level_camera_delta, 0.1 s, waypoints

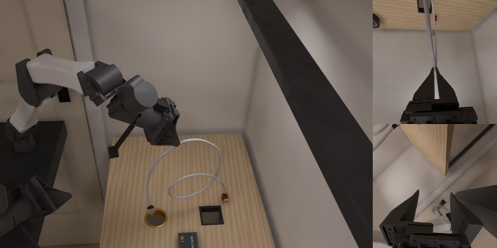R -323 790 606, 42 27 87, -73 66 14, 75. L -13 611 656, 80 55 24, -28 0 96, 5. Camera 919, 2 64 77, 100 -3 0

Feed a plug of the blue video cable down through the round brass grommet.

R500500500 L499500499500500500495
